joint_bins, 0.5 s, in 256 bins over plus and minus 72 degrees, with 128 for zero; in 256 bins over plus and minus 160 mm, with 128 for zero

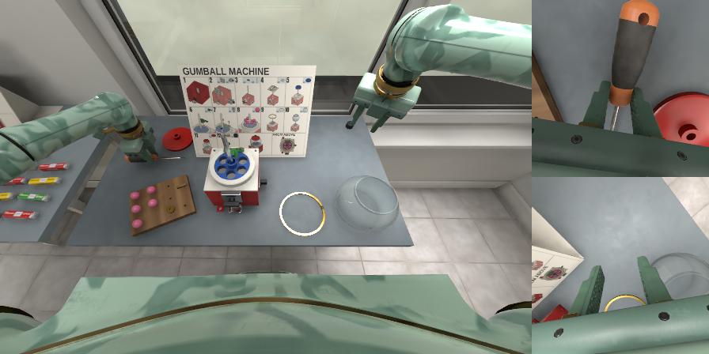R joints 108 52 -98 110 114 -104 -59, 514 -264 224, 19 -11 -98, -51 -86 0, 42. L joints 75 52 -82 73 103 -91 -40, 544 406 41, -1 6 -100, 100 1 -1, 26. Torso joints 279. Base. Head 0 60. Camera 157 0 557, 50 0 -86, -1 -100 0

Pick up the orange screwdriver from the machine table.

128 128 128 128 128 128 128 98 146 123 111 128 174 95 204 0 128 128 128 128 128 128
